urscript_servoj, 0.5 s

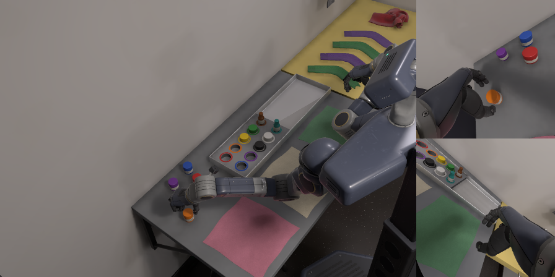R joints -21 57 65 107 -19 -115 -74, 475 -293 980, 0 0 -100, 92 40 0, 46, tips 15 16 124, 24 77 125, 7 77 125, -10 40 66, -22 39 59. L joints 6 35 61 96 -8 -83 -39, 416 523 868, 1 0 -100, -84 -54 0, 57, tips 14 -11 124, 24 -83 125, 6 -83 125, -10 -40 66, -22 -39 59. Torso joints 582. Base. Camera -513 774 2207, 64 -26 -72, -47 -87 -11
servoj([-0.3638, 0.9941, 1.1378, 1.8616, -0.3317, -2.0117, -1.2908]) # right
rq_move(133) # right
set_thumb([0.015, 0.016, 0.124]) # right
set_index([0.024, 0.077, 0.125]) # right
set_middle([0.007, 0.077, 0.125]) # right
set_ring([-0.010, 0.040, 0.066]) # right
set_little([-0.022, 0.039, 0.059]) # right
servoj([0.0965, 0.6153, 1.0669, 1.6747, -0.1452, -1.4437, -0.6805]) # left
rq_move(102) # left
set_thumb([0.014, -0.011, 0.124]) # left
set_index([0.024, -0.083, 0.125]) # left
set_middle([0.006, -0.083, 0.125]) # left
set_ring([-0.010, -0.040, 0.066]) # left
set_little([-0.022, -0.039, 0.059]) # left
set_torso([0.582])
set_base([0.000, 0.000, 0.0000])

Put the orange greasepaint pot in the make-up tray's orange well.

rq_move(131) # right
set_little([-0.021, 0.039, 0.058]) # right
servoj([0.0879, 0.5893, 1.0789, 1.6554, -0.1246, -1.4076, -0.6782]) # left
rq_move(103) # left
set_thumb([0.015, -0.011, 0.124]) # left
set_index([0.024, -0.084, 0.125]) # left
set_middle([0.006, -0.084, 0.125]) # left
set_little([-0.021, -0.039, 0.059]) # left
